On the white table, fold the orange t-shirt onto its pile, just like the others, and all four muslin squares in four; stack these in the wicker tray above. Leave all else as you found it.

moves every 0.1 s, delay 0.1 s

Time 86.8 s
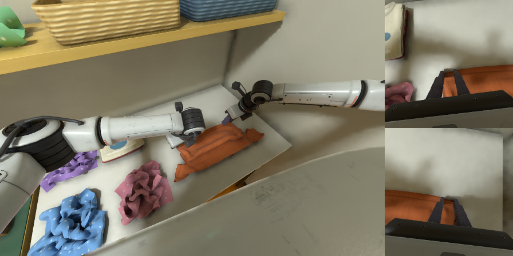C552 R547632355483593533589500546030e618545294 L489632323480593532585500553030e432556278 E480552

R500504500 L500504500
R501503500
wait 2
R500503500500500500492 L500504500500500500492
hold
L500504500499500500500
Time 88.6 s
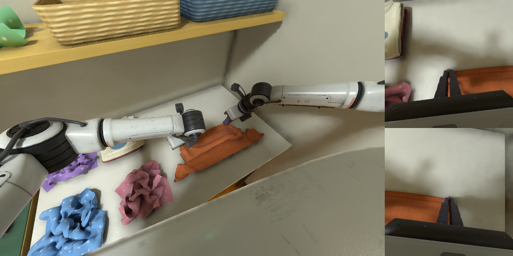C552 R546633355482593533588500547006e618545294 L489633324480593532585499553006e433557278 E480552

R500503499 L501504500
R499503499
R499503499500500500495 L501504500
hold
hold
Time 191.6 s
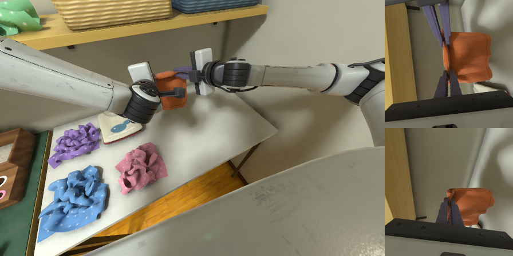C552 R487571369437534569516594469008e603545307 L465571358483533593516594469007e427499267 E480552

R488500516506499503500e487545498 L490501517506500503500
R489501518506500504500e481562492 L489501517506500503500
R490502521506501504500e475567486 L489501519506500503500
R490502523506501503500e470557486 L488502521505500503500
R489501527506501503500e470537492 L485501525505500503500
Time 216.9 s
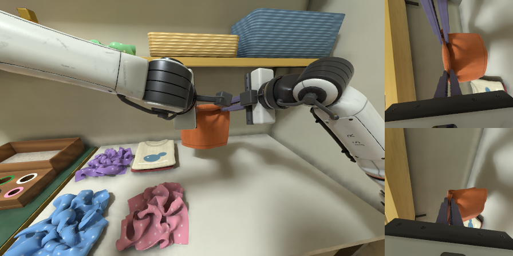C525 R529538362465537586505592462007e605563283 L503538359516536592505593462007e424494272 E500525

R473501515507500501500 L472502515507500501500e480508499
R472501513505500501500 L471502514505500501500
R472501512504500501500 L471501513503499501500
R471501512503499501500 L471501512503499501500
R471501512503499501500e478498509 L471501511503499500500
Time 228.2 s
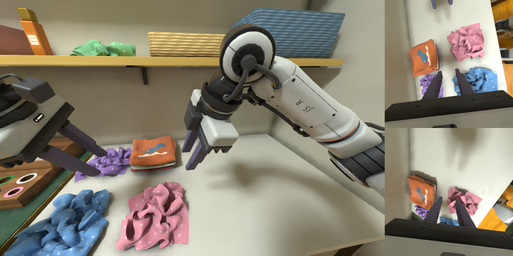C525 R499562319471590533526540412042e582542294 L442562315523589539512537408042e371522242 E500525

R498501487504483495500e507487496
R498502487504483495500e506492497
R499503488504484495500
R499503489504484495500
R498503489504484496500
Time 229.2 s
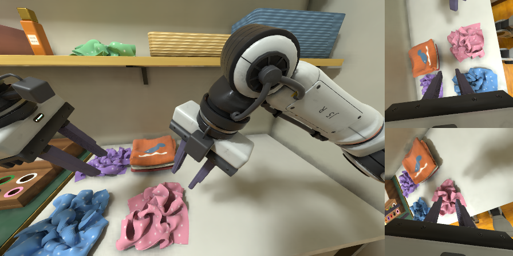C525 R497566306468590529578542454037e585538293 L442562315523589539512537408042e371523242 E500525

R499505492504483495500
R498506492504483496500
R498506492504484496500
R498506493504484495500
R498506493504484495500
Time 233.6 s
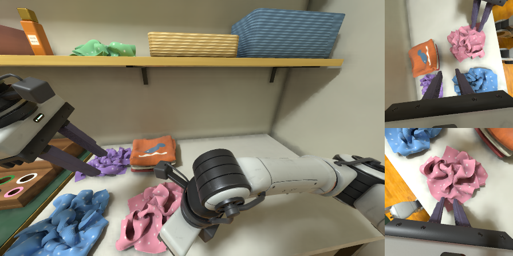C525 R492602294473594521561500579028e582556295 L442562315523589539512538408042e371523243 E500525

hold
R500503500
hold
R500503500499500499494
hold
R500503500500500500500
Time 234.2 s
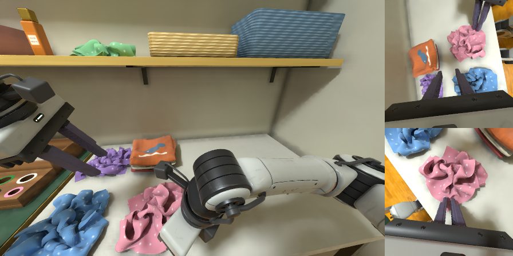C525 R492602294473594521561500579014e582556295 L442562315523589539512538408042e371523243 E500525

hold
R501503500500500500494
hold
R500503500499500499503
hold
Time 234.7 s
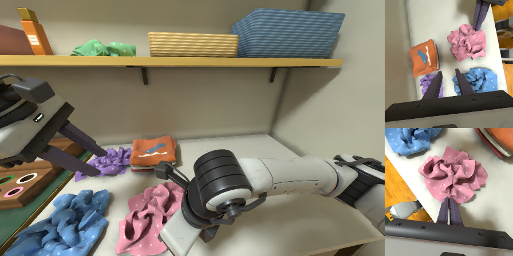C525 R492602294472594521561500579006e583556295 L442562315523589539512538408042e371523243 E500525

R500503500500500500495
hold
hold
hold
hold
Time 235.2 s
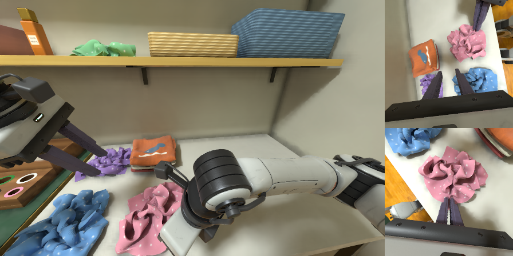C525 R492602294473594521561500579002e582556295 L442562315523589539512538408042e371523243 E500525

hold
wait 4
R501495501500499500500
R501487503501498501500
R501478505502497502500
R502473505502496503500
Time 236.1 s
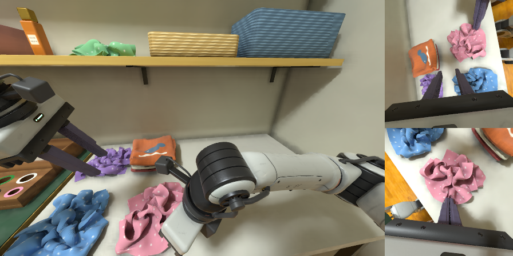C525 R493598295471593522559500580002e583555294 L442562315523589539512537408042e371523242 E500525

R503472505502496504500
R503475506502495504500
R502479507505492503500 L501500500500500498500
R502482507507489503500 L501500500499501497500
R503484506508487503500 L501500499499502496500
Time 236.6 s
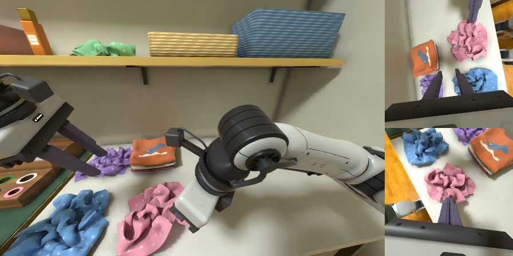C525 R494584298462590524550498587002e588550293 L443562315525589539512537408042e371523242 E500525

R503486507508486504500 L502499499499502495500
R503487507508486504500 L502498498498501495500
R504488507508486503500 L501498498498501496500
R504489507508486503500 L502498498499502496500
R505489507508486503500 L502498498499502495500
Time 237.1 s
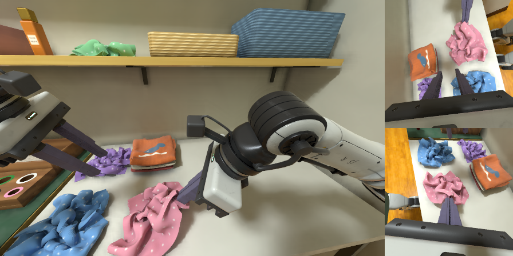C525 R496577302450583526525486596002e597552289 L443561314533587535512533406042e370526241 E500525

R506489508508486504500 L502498497498501495500
R506489508509486504500 L502498497498501495505
R507488508509486503500 L502498497499502496500
R508487508508486503500 L502498497499502496500
R509486508508487504500 L503498497499501495500
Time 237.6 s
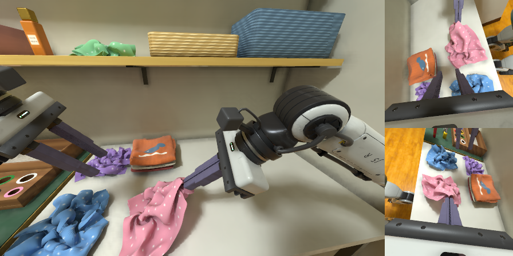C525 R499571306439576524503472596002e606556284 L445560313541585532512530405042e368529240 E500525

R510485509507488504500 L503499497498501494500
R512483510504491506500 L505500496498502492500
R515482511500494508500 L507500497498503490509
R520480511499496509500 L510500496498503489500
R523478513499497509500 L512499495498502488500
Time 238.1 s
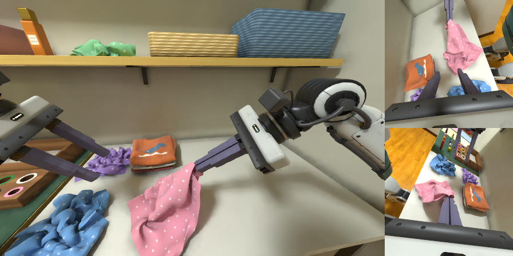C525 R507561312426566517488463592002e613560278 L448560311556579527512524404056e367533238 E500525

R526477514499496508500 L513500495498502488500
R526478513499496508500 L513501495498503489500
R522482511499497507500 L511501496498502491500
R515488508499499504500 L508500497499501494500
R507494504 L504500498499501497500
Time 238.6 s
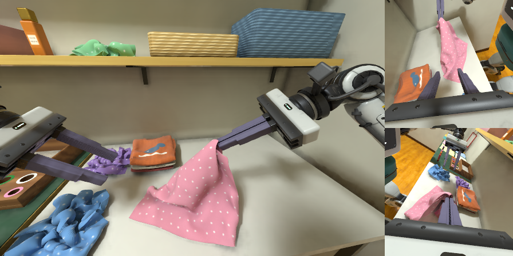C525 R519550318417555512488462592002e618562272 L454560308570568522513518403056e365539236 E500525

R502498501500500501500 L501500500
hold
hold
hold
hold
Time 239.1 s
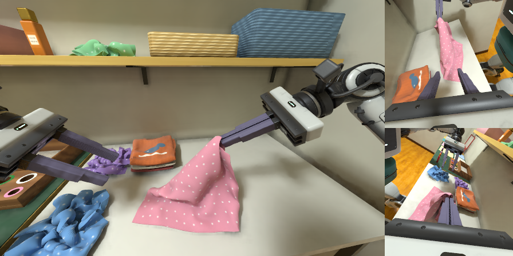C525 R521548319416553511489463592002e618562271 L455560308572566521513517402056e365539236 E500525

R500499500
R500497500e500495500 L500501500e500497498
R500495500e500493500 Le499496497
R500493500e500492500 Le499496498
R500492499e500491500 Le499495498
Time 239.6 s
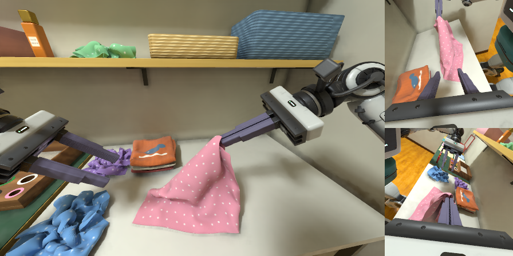C525 R521548319416553511489463592002e618562272 L455561308572566521513517402056e365540235 E500525

R500489499e500489500 Le499493497
R500487500e499487501 L500500500e499492497
R500487500e499486501 Le498491497
R500485500e500484500 Le498490497
R500483500e500482500 Le498488496
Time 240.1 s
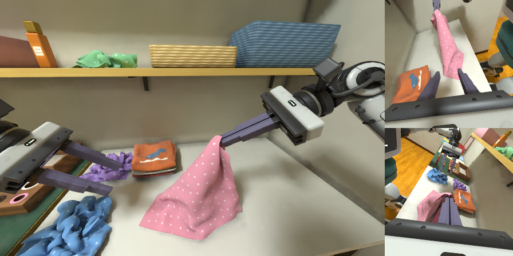C525 R521548319416553511489463592002e618562272 L455567308572566521513517402056e365541234 E500525

R500482500e500481500 Le499488496
R500481500e499482501 Le499489497
R500480500e498482502 Le499488497
R500479500e499480502 Le499486497
R500481500e499481501 Le499488498
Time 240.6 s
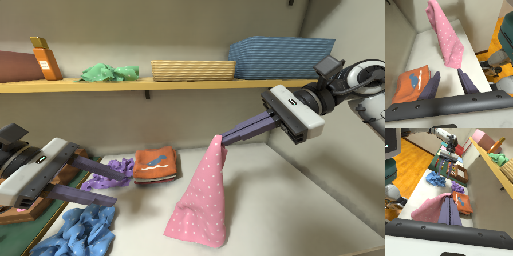C525 R521547319416553511489463592002e618562272 L455578308572566521513517402056e364545233 E500525

R500482500e499482501 Le499488498
R500482500e499482500 L500501500500500500500e499486498
R500480500e500480500 Le500483498
R500480500e500479500 Le500482498
R500481500e500480500 Le500483499
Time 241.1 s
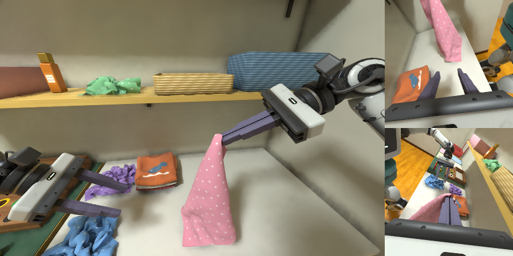C525 R521547319416553511489463592002e618562272 L455589308572566521512517402056e364548232 E500525

R500482500e500481500 Le500484500
R500482500e499482500 L500500499e500484500
R500481500e499481500 Le500482500
R500481499e500479500 Le500479502
R500481500e501479499 Le500479503
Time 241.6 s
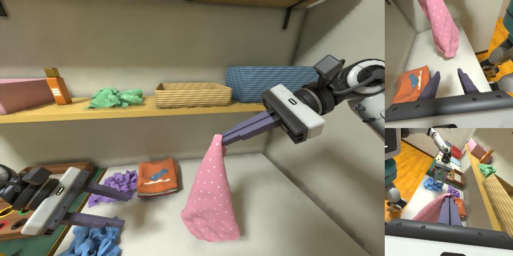C525 R521547319416553511489463592002e618563272 L455600308572566521513517402056e364549232 E500525

R500483500e500480499 Le500480503
R500484500e500482499 Le500480503
R500485500e500484500 Le500483503
R501486500e500485501 Le500486503
R500488500e500487501 Le500488503
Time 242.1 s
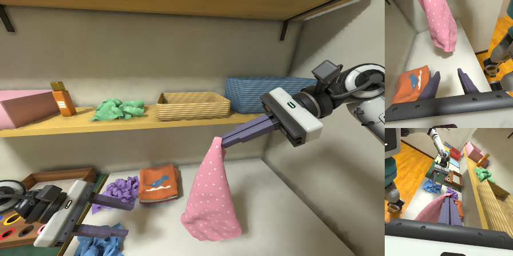C525 R521549319416553511489463592002e618563271 L455610308572566521513517402056e364549234 E500525

R500489500e499489501 Le500490503
R500491500e499491500 L500499500e500492502
R500494500e499494500 Le501493500
R500496500e499495501
R500498500
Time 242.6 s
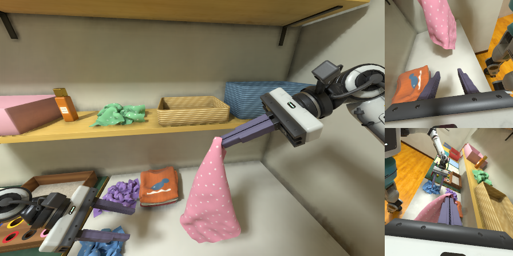C525 R521549319416553511489463592002e618562271 L455615308572566521513517402056e364548235 E500525

hold
hold
hold
R500499500 E493508
E477529
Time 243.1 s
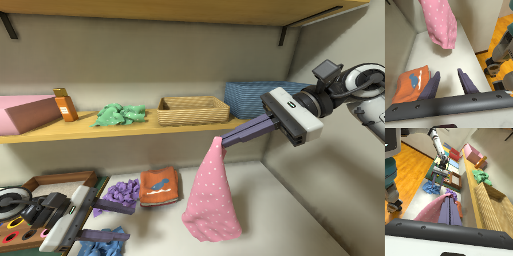C525 R521549319416553511489463592002e618562272 L455615308572566521513517402056e364548235 E500525

E459551
E452560
E463547
hold
hold
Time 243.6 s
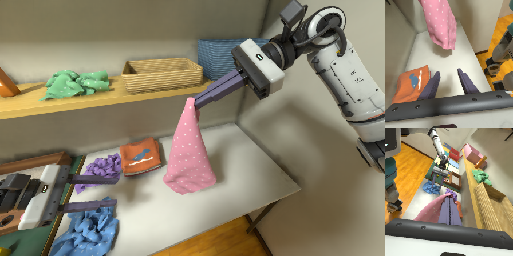C539 R503543321415553495471463588002e608556293 L440609298567566534531517407056e365542209 E489539

hold
hold
hold
hold
hold
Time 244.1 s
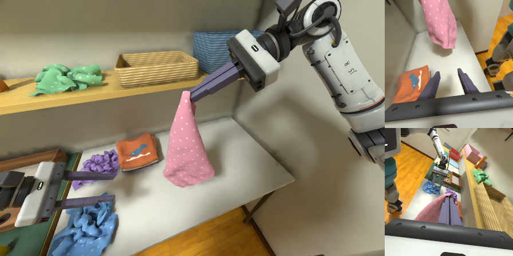C540 R501542321415553493470463588002e606556295 L439609297566566536533517407056e365542207 E488540

hold
R500500500498503498500
R500500501495506497500
R500501501492510496500
R499501501490512496500
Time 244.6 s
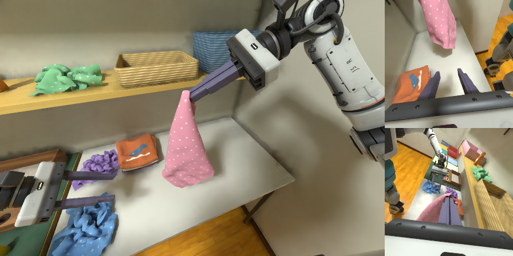C540 R501542322417555496475468591002e606554295 L439609297566566536533517407056e365542207 E488540

R500500501489513495500
R500501501489513495500
R500501501490514495500
R500501501489514495500
R500501501489513495500
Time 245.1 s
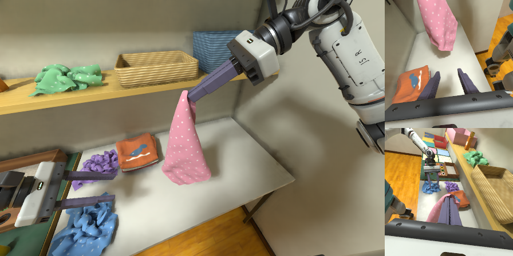C540 R501543322422563505497489599002e607549296 L439608297566566536533517407056e365542207 E488540

R499502501489513495500
R500501501490514495500
R500501500490514495500
R500501500490514496500
R500501501490514498500
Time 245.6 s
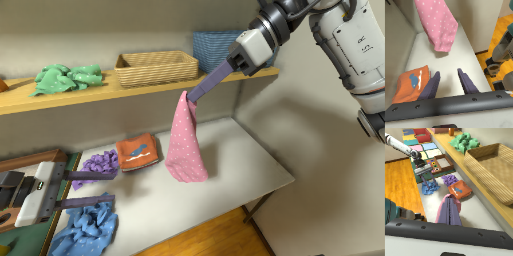C540 R501544322430571510521507598002e604543298 L439608297566566536533517407056e365542207 E488540

R499501501490514498500
R499502501490515498500
R499502501491515499500
R500503501491515499500
R500503501491515499500
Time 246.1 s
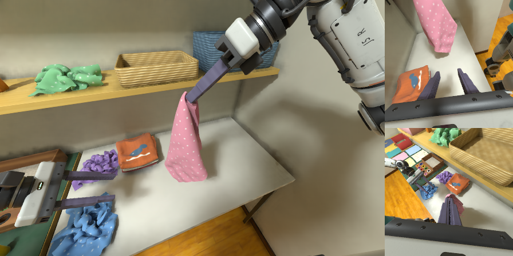C540 R501545323436576515550525583002e602539299 L439608297566566536533517407056e365542207 E488540

R499503501491515499500
R499503501491516499500
R500503500491516498500
R501503500491515498500
R501503501491515499500
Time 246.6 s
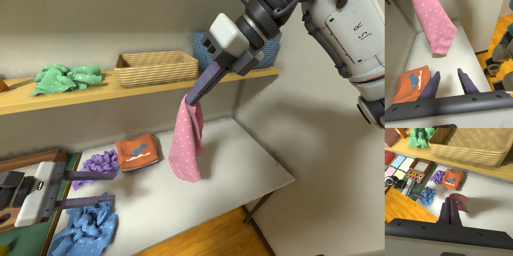C540 R501546323444580519572536559002e600535300 L439608297566566536533517407056e365542207 E488540

R500503501491515501500
R499501501491515502500
R499501501491515502500
R500501501491515503500
R500501501491515503500
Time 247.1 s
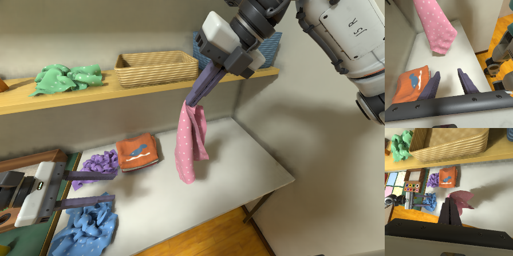C540 R501548324448583521584546529002e598533301 L439608297566566536533517407056e365542207 E488540

R500501501491515503500
R499502500491515503500
R500501500491515503500
R500501501491515503500
R500501501491515503500e503496498
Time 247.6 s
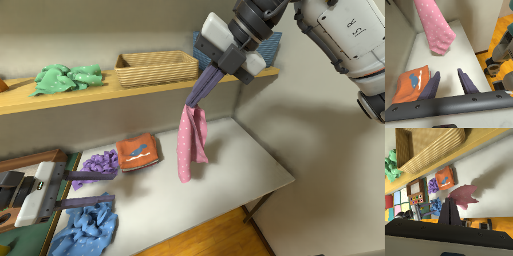C540 R500548324449583521584553495002e598532300 L439608297566566536533517407056e365542207 E488540

R500501501491515503500
R500501501491514503500
R499501501493511503500
R500501501495508502500
hold
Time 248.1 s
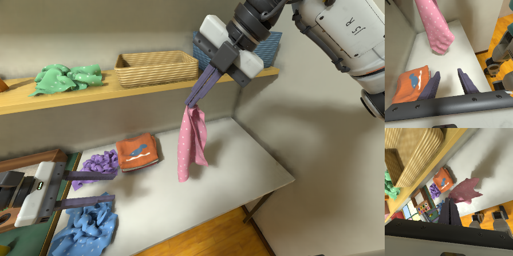C540 R500549325449583521577555468002e598531300 L439608297566566535533517407056e365542207 E488540

hold
hold
hold
hold
hold
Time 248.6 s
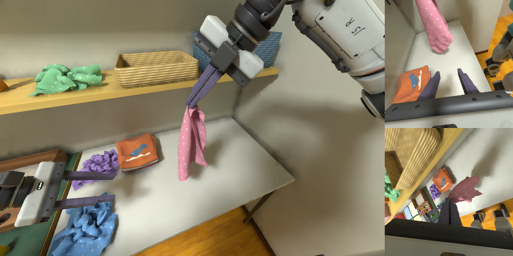C540 R500549325449584521576555464002e598531300 L439608297566566536533517407056e365542207 E488540

hold
hold
hold
hold
hold
